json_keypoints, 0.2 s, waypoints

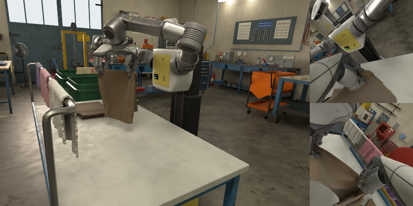R 558 105 1099, -1 0 -100, 85 52 -1, 3, tips 18 44 133, 19 64 136, 6 62 135, -11 57 132. L 464 256 1099, 1 0 -100, 86 52 1, 1, tips 17 -42 134, 26 -59 137, 7 -60 136, -11 -56 130. Base. Camera 880 1209 1236, -49 -83 -26, -86 50 4
{"right": {"points": [558.6, 104.9, 1219.4, 548.2, 98.7, 1099.5, 567.6, 110.6, 1099.3], "thumb": [17.6, 44.3, 133.0], "index": [19.2, 64.5, 135.7], "middle": [6.1, 62.2, 135.5], "ring": [-10.9, 57.4, 132.0]}, "left": {"points": [462.9, 255.6, 1219.4, 472.9, 261.1, 1099.5, 454.6, 250.1, 1099.3], "thumb": [17.1, -42.0, 134.1], "index": [26.1, -59.3, 136.6], "middle": [7.2, -60.0, 135.5], "ring": [-11.4, -55.9, 130.4]}, "base": [0.0, 0.0, 0.000]}

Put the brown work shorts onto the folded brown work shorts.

{"right": {"points": [567.5, 102.5, 1221.4, 559.3, 97.3, 1101.3, 575.6, 108.9, 1101.4], "thumb": [21.6, 75.9, 116.7], "index": [21.2, 41.3, 126.0], "middle": [6.0, 50.0, 129.9], "ring": [-10.9, 56.6, 131.7]}, "left": {"points": [464.2, 249.1, 1221.7, 473.2, 254.3, 1101.7, 456.8, 242.9, 1101.7], "thumb": [22.0, -78.7, 115.1], "index": [20.1, -35.5, 125.1], "middle": [6.0, -47.2, 129.3], "ring": [-11.3, -53.5, 129.2]}, "base": [0.0, -0.2, 0.000]}
